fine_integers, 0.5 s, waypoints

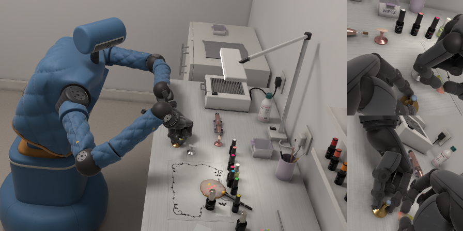R 624 -353 53, 12 5 -99, 61 78 11, 0, tips 18 34 108, 25 54 108, 6 45 65, -13 42 58. L 618 -311 16, -13 -74 -66, -97 -3 23, 3, tips 16 -33 124, 25 -61 126, 6 -44 69, -13 -41 61. Camera 562 -1590 941, 2 85 -53, 100 3 9
62369,-35253,5334,9920,28726,1310,0,1769,3394,10786,2459,5414,10837,560,4501,6531,-1348,4232,5783,61814,-31066,1555,17778,-15549,5522,298,1591,-3277,12396,2470,-6059,12553,560,-4391,6935,-1330,-4112,6140

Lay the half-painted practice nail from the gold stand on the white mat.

63201,-45374,3652,13377,28128,228,0,1769,3694,10586,2460,5040,10607,560,4502,6522,-1338,4236,5774,61824,-31067,1539,17791,-15511,5498,1675,1690,-2372,12340,2571,-6918,12493,560,-4395,7471,-1311,-4010,6688
